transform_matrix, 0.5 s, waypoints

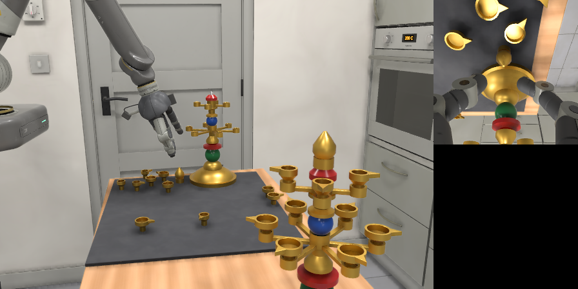R 527 135 124, 32 1 -95, -1 100 0, 38, tips 0 -36 176, 30 124 158, 0 25 177, -30 124 158. Base. Camera 616 -1077 438, 4 97 -25, 100 -5 -2
matrix: -0.949 -0.014 0.316 0.527 -0.012 1.000 0.007 0.135 -0.316 0.003 -0.949 0.124; gripper: 0.038; thumb: 0.000 -0.036 0.176; index: 0.030 0.124 0.158; middle: 0.000 0.025 0.177; ring: -0.030 0.124 0.158
base: 0.000 0.000 0.000

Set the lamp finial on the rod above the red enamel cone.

matrix: -0.938 0.022 0.345 0.535 0.020 1.000 -0.009 0.133 -0.345 -0.002 -0.939 0.071; gripper: 0.039; thumb: 0.000 -0.032 0.176; index: 0.030 0.124 0.157; middle: 0.000 0.030 0.178; ring: -0.030 0.125 0.157
